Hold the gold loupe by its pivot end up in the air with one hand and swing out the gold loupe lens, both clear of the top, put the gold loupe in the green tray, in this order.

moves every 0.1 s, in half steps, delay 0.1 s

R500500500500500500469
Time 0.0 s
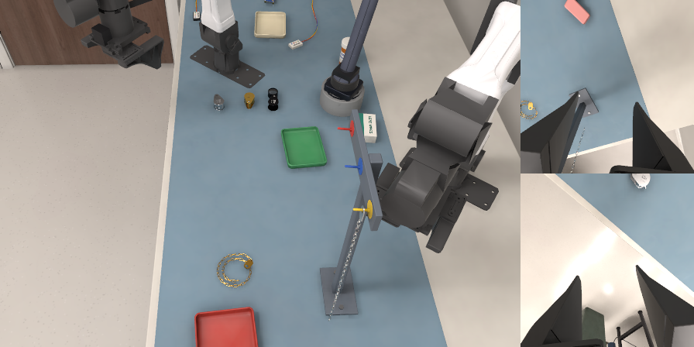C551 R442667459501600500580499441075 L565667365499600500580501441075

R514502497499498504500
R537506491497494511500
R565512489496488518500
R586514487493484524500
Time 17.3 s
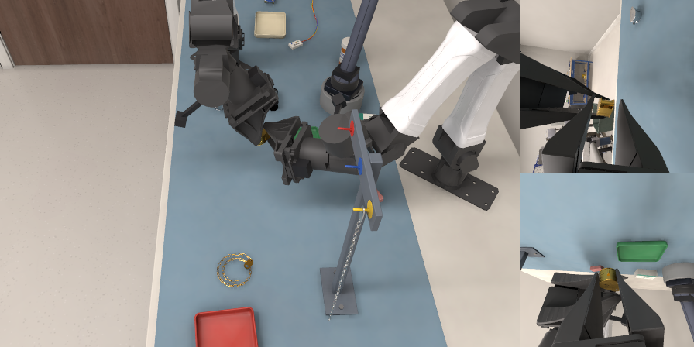C551 R501679415561579491486521597024 L504675422410524536519596481034

hold
hold
L494494500501500501466
hold
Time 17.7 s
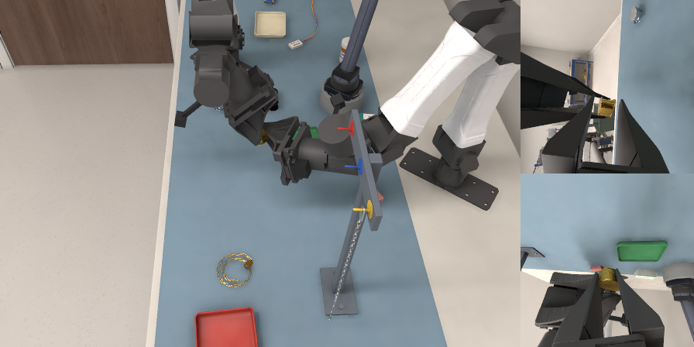C551 R501679415561579491486521597024 L504674422410524536518596481034

hold
hold
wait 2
R501498499500500497510
hold
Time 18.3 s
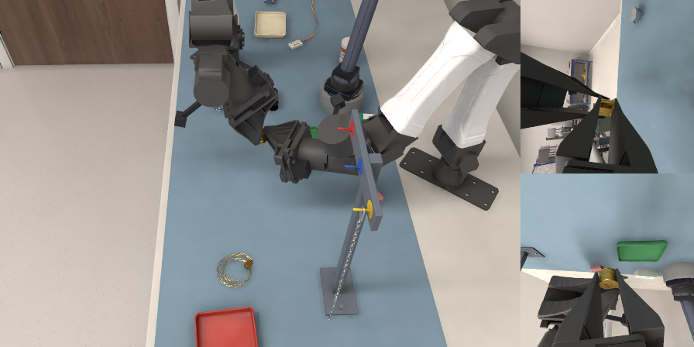C551 R501679415561579491486521597024 L504675422410524536519596482018

hold
R500498497
R499500499501502496500
R494500500506506494500
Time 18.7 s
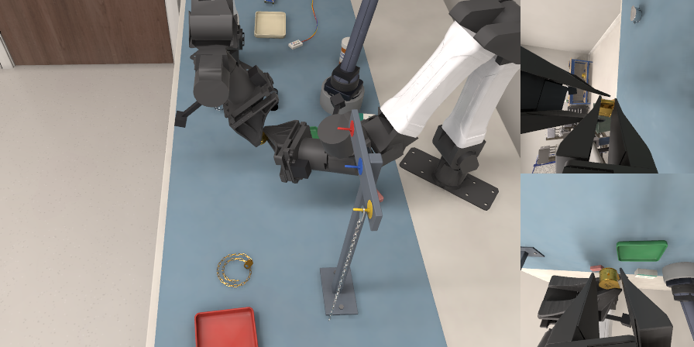C551 R501679415562578491487521597034 L504675422410524536519596482018

R492504503510512490500
R487508504516516487500
R486512509516516484500
R486514511517516486500
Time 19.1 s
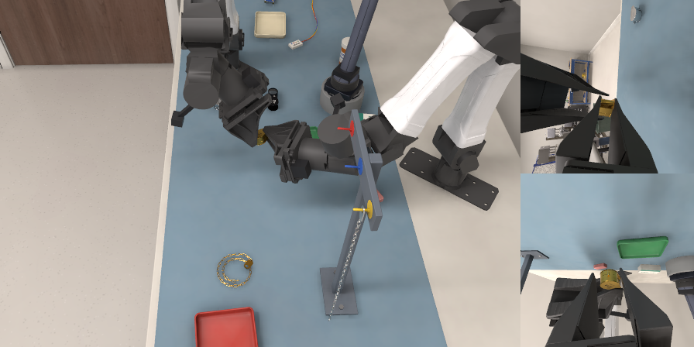C551 R499680415565575490495517598034 L504675422410524536519596482018

R487512513517516486500
R489512511516514487500
R493512510513510490500
hold
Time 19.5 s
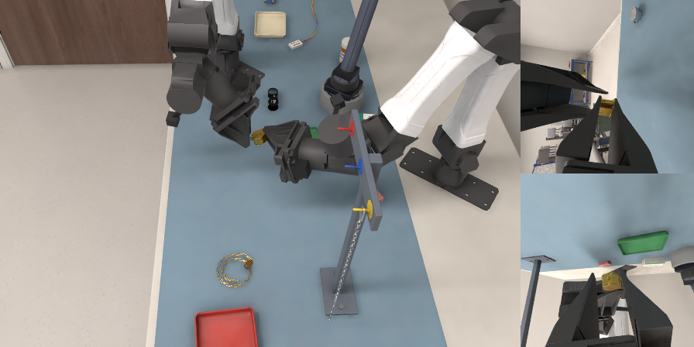C551 R497680416570571489504512599034 L504675422410524536519596482018

hold
hold
R501510510508502497477
hold
hold
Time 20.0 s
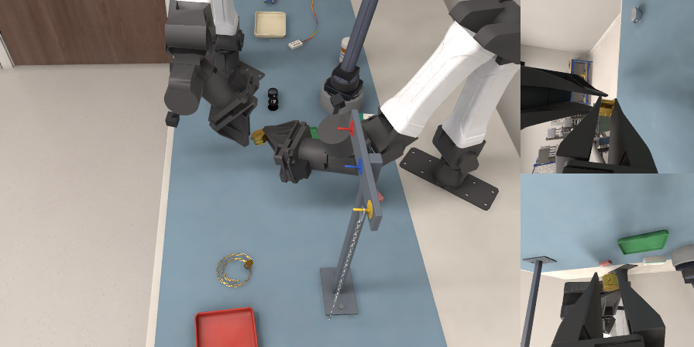C551 R497680416570570489505511599014 L504675422410524536519596482018

hold
R504506507506500497500
R508500500501496496500
R511498497500492497500
R510498496500492497500
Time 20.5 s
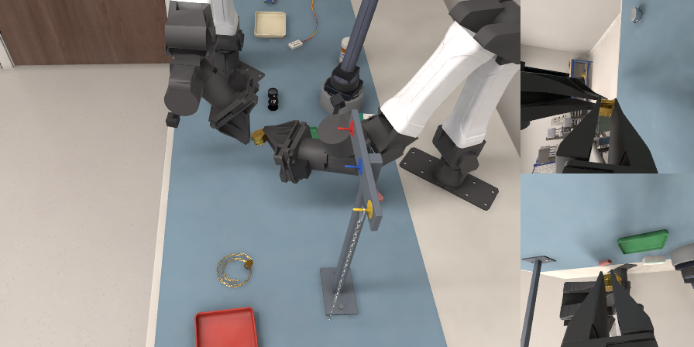C551 R497680416571570490503511599011 L504675422410524536519596482018

R511496497501492496500
hold
R510498499500494497500
hold
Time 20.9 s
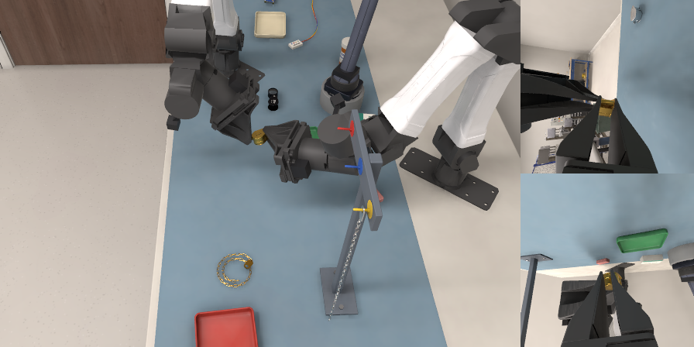C551 R498680415572569492500511599011 L504675422410524536519596482017

hold
R504498499
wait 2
R506500500501498499489
hold
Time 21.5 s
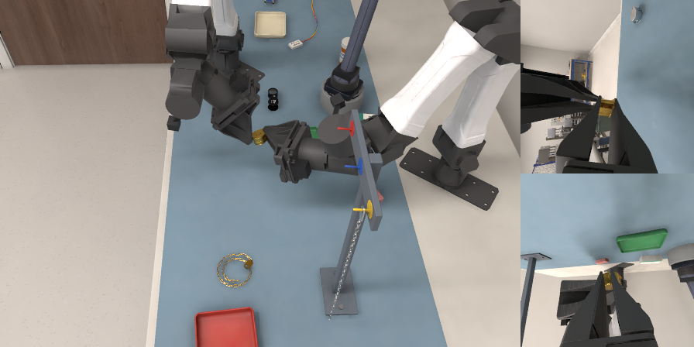C551 R498680415572569493499511599011 L504675422410524536519596482017

hold
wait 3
R501498504504516496500 L499494501500500503500
R499500513507534496500 L501494504500498503500
R499502521511550494500 L501494504500496503500
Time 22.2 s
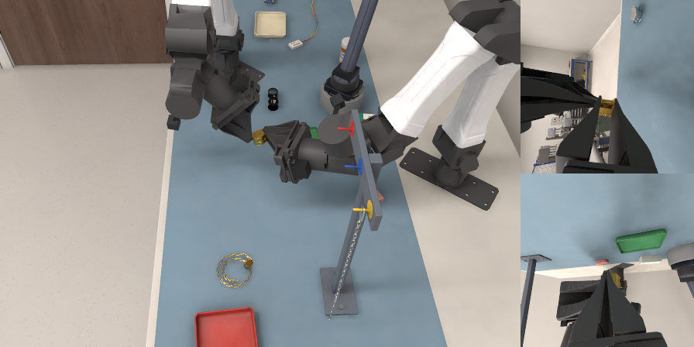C551 R498680416572569491503510599001 L504675422410524536519596481017

R500502525514558494500 L501492501500494503500
R501498527514564494500 L500490500499494504500
R501498527516566496500 L499490499499494504500
R507498527517566494500 L500492497499492504500
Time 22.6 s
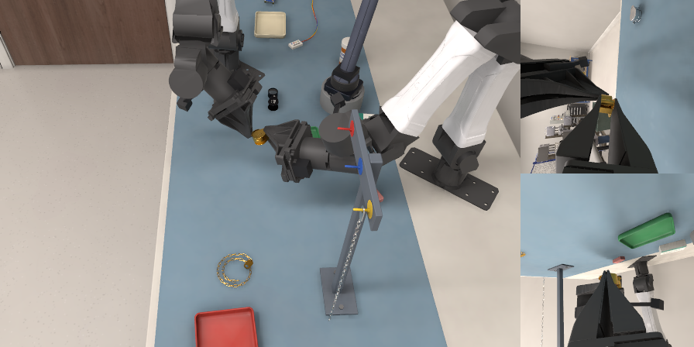C551 R498681420567568471539500592001 L504675423409525534519596482017

R510500524516564493500
R514500525516564493500 L500496497499492504500
R516500524517566491500 L499496496499492504500
R517498523517566491500 L499496496499490504500
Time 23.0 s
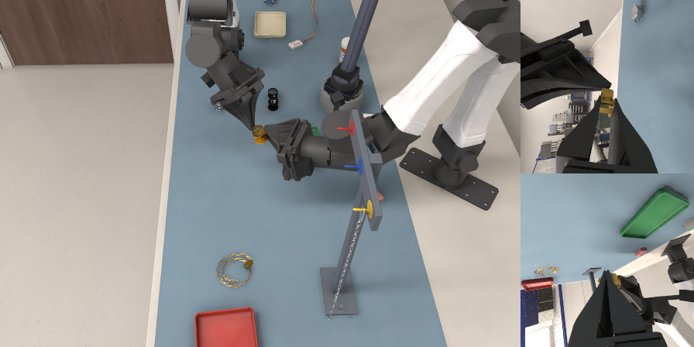C551 R499680424553570452574489566001 L504674423408524532518597482017

R520496520517566491500
R523490517516564493500 L499496493497490503500
R525488514514564491500 L499496493
R527492513517564491500 L499498496499490501500
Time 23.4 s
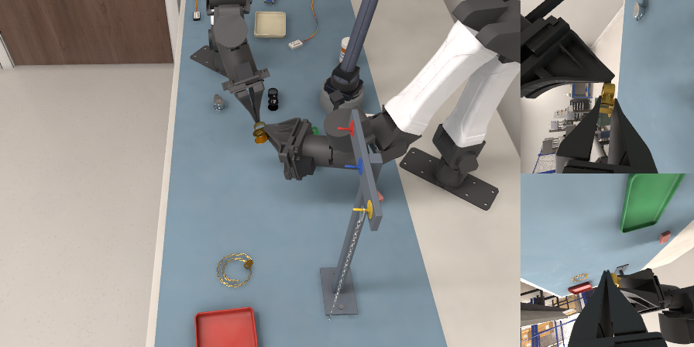C551 R502680427531574441595480525001 L504674423407523530518597482017

R530496510520564491500 L499498496499490501500
R530492504517562491500 L499494493497490503500
R530490501516562493500 L497494492496490504500
R531490500517562491500 L497494492499490504500
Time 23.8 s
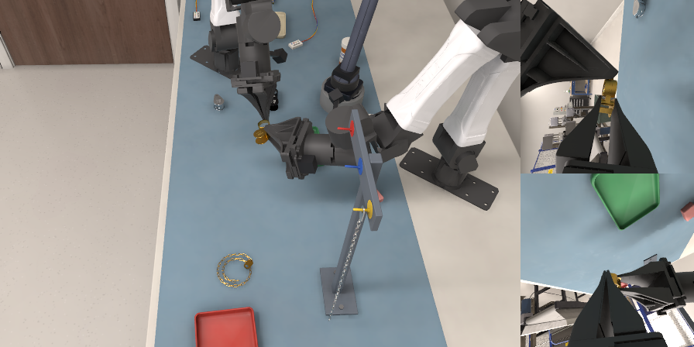C551 R506680428508580441594475479001 L505675423407523527519597482017

R533490496517562491500 L497494492499490504500
R533490493517562491500 L497494492499490504500
R531488491514562491500 L496494493499488504500
R531488489514562491500
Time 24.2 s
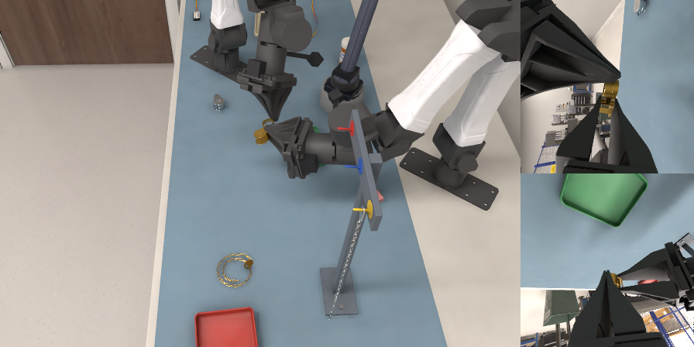C551 R510679428487586451574476437001 L505675423406522525518597482017

R533488484516560490500 L497494492499488501500
R533490482514556489500 L499496490499488501500
R531492483513552487500
R525494486510542490500 L499500493500490500500
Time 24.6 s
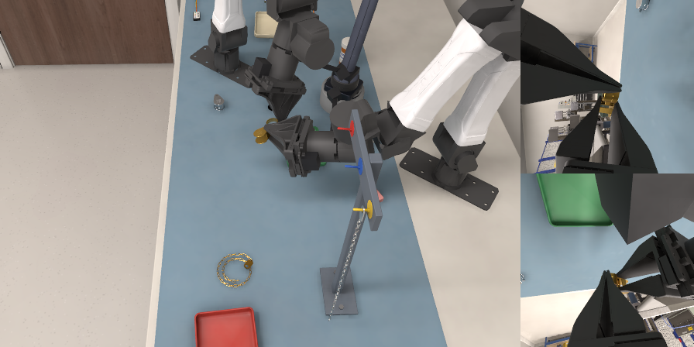C551 R514677426473591470540482410001 L505674423405521521518597482017

R521494487508532492500
R518496490
R517496491500506492500
hold
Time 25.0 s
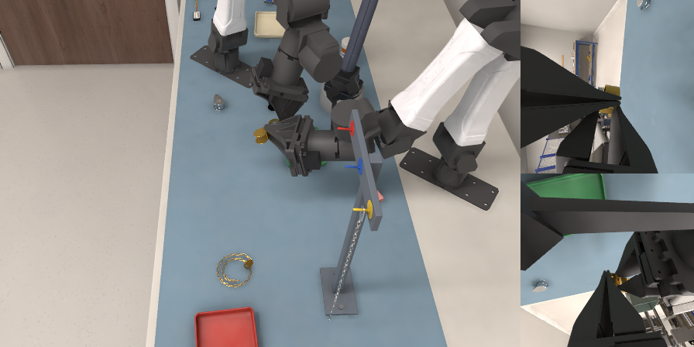C551 R515677424469593482518487402001 L505674423404521520518597482017

hold
L497500492500494500519
hold
L497500494
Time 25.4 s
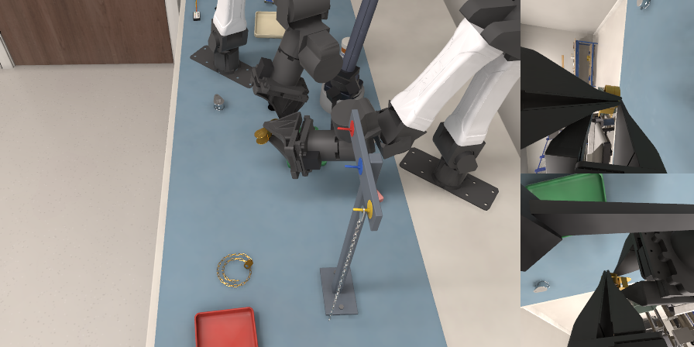C551 R515677424469593482518487402001 L505674423404521520518597482036

hold
hold
hold
L531494491500498500500
R513498493499498496500 L558488482499500499500
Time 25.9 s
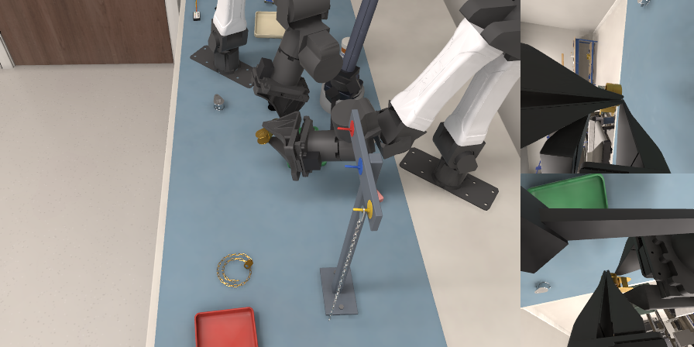C551 R515677424470594482518487402001 L504674423404521519518597482036

R514504503499482496500 L554480460499502501500
R518512516499462499500 L527478439497502503500
R521520527497444500500 L513490442
R523520531497432500500 L507492456501502499500
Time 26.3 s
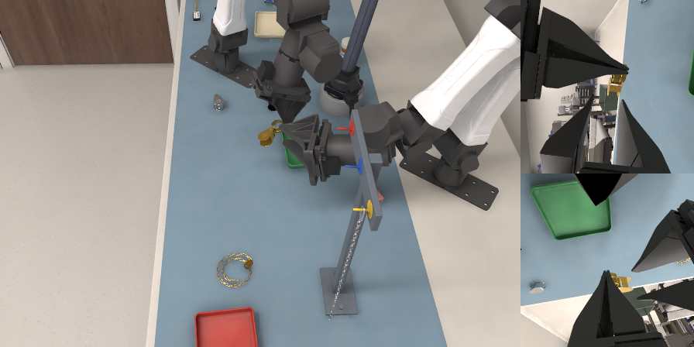C551 R516678425472594480528488405001 L513671415404521518517597481036

R520518528496426501500 L503494475
R517518525493424504500
R514520525490424507500 L499500496
R511522525489426508500
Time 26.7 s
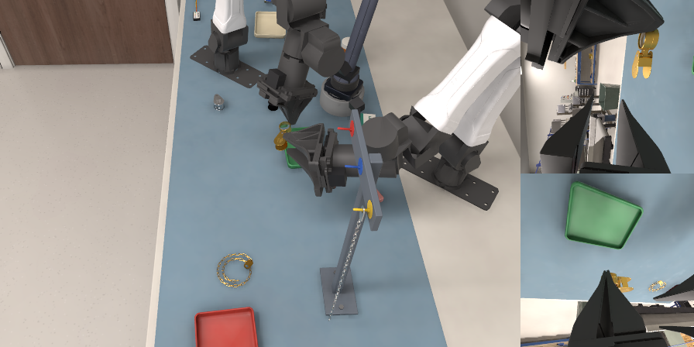C551 R520683431482593468569489428001 L514670410404521519517597482036

R509522523487426510500
R509522520486426511500 L497502497
R506520517486432511500
R506518514486440511500
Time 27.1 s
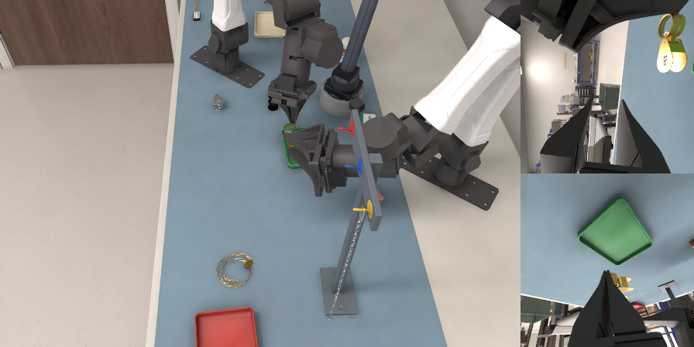C551 R520688436494590456595492471001 L514670410404521519518597482036

R504512510487452510500
R506508506489464506500
R504502501492478503500
hold
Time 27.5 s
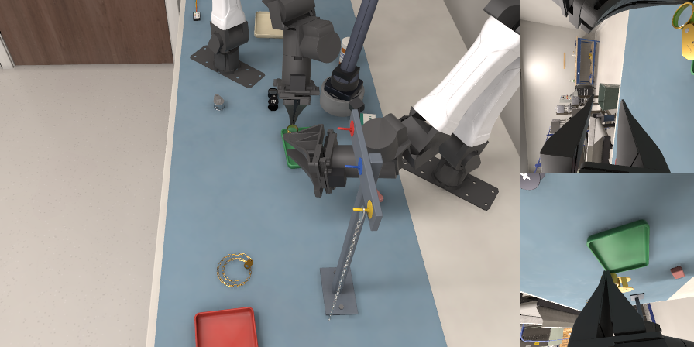C551 R520692438502586450600500503001 L514670410404521519518597482036

hold
hold
R516516501496500496500
R523534503496504493500
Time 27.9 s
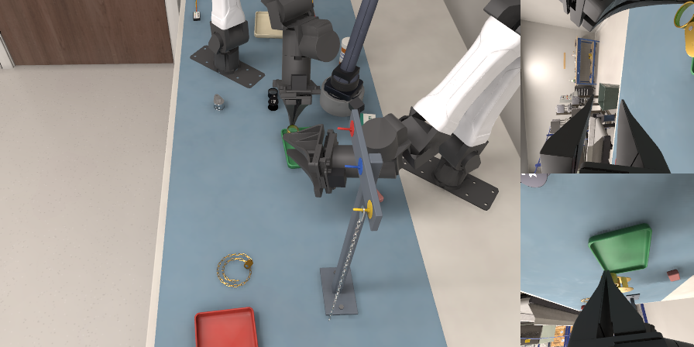C551 R520692438503586449600501506001 L514670410404521519518597482036

R523542503496506493500
R517540500497506494500
R511534500
R506528500
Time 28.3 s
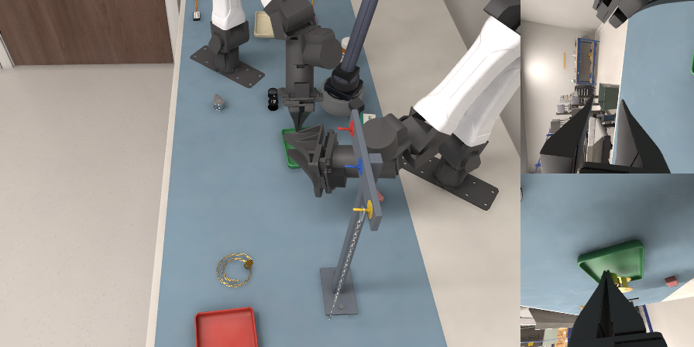C551 R524699439505585447600496504001 L514670410404521519518597482036

R501522499
R500516497
hold
hold
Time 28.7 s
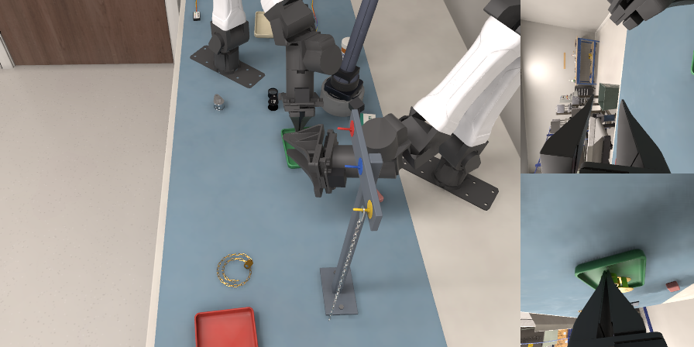C551 R525702439505585447600496504001 L514670410404521519518597482036

hold
R500508500499502501511
hold
hold
hold
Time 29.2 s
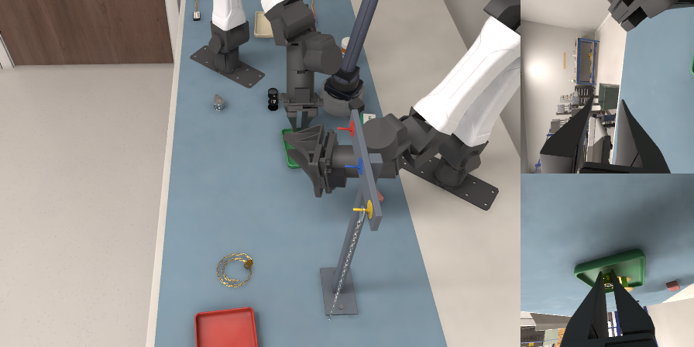C551 R525702439505584447600496504012 L514670410404521519518597482036

R500488500499500499500
R501450501
R504418501
R508400497496502496500
R507412499496502496527
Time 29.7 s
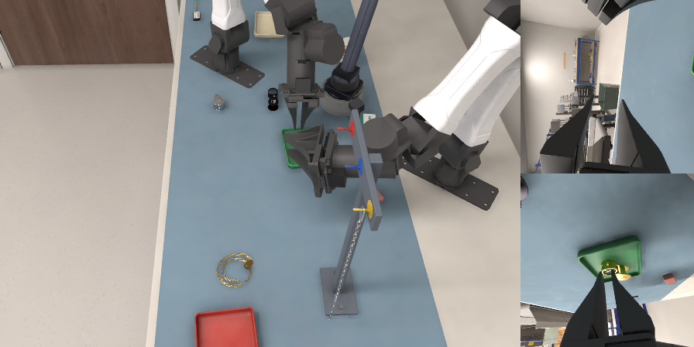C551 R524693439505585447600497504012 L514670410404521519518597482036

R501434501
R500456503
R500474503
hold
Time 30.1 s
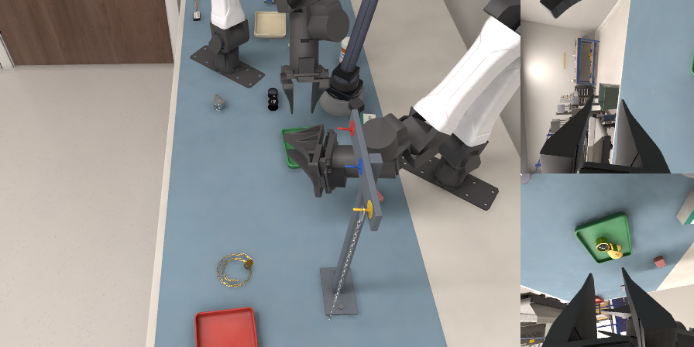C551 R525683440506585447600496504039 L514670410404521519518597482036

hold
hold
R501486499
hold
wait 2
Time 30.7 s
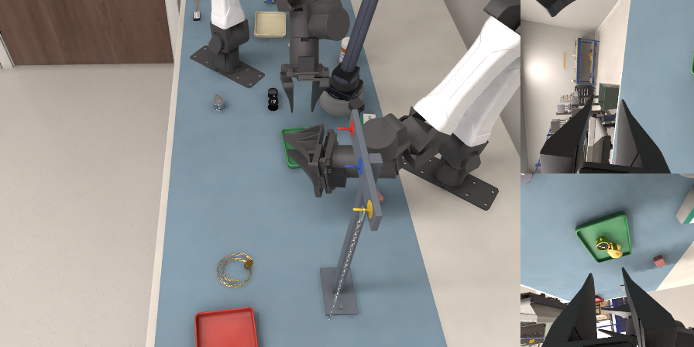C551 R525683440506585447600496504039 L514670409404521519518597482036

hold
hold
hold
hold
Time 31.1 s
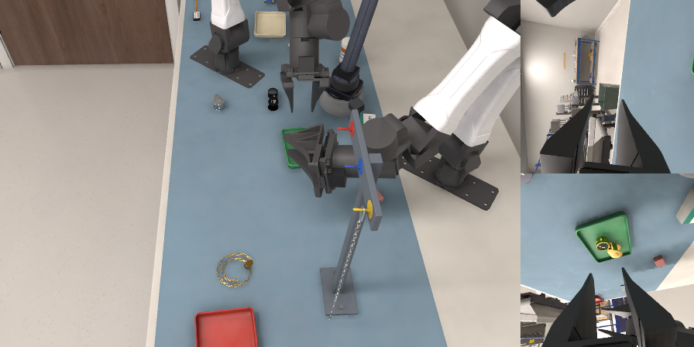C551 R525683440506585447600496504039 L514670409404521519518597482036

hold
hold
hold
hold
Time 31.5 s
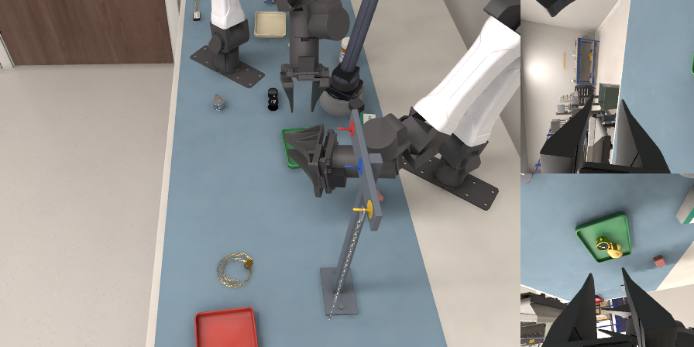C551 R525683440506585447600496504039 L514670409404521519518597482036

done
